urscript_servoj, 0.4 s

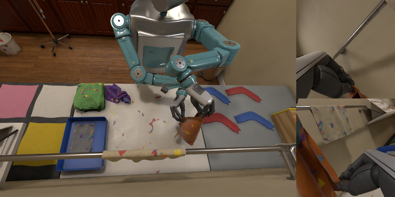R joints 65 -17 -80 69 -27 -102 157, 587 105 227, 90 27 -34, 34 -93 17, 0, tips 15 41 125, 21 49 125, 4 47 125. L joints 116 9 -92 80 35 -113 93, 629 128 423, 44 39 -81, -60 -54 -58, 0, tips 12 -41 124, 21 -46 124, 6 -49 126. Torso joints 300. Base. Camera 799 -144 905, -45 9 -89, 3 100 9
servoj([1.1359, -0.2938, -1.3990, 1.1997, -0.4798, -1.7849, 2.7326]) # right
rq_move(255) # right
set_thumb([0.015, 0.041, 0.125]) # right
set_index([0.021, 0.049, 0.125]) # right
set_middle([0.004, 0.047, 0.125]) # right
servoj([2.0222, 0.1568, -1.6094, 1.3902, 0.6067, -1.9720, 1.6282]) # left
rq_move(255) # left
set_thumb([0.012, -0.041, 0.124]) # left
set_index([0.021, -0.046, 0.124]) # left
set_middle([0.006, -0.049, 0.126]) # left
set_torso([0.300])
set_base([0.000, 0.000, 0.0000])

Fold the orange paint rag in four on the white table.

servoj([1.1339, -0.0749, -1.4143, 1.5506, -0.4003, -1.7521, 2.6882]) # right
rq_move(254) # right
set_thumb([0.020, 0.076, 0.106]) # right
set_index([0.018, 0.026, 0.113]) # right
set_middle([0.005, 0.035, 0.118]) # right
servoj([2.0266, 0.2589, -1.5533, 1.5649, 0.6546, -1.9190, 1.5881]) # left
set_thumb([0.019, -0.074, 0.106]) # left
set_index([0.018, -0.025, 0.113]) # left
set_middle([0.005, -0.036, 0.119]) # left
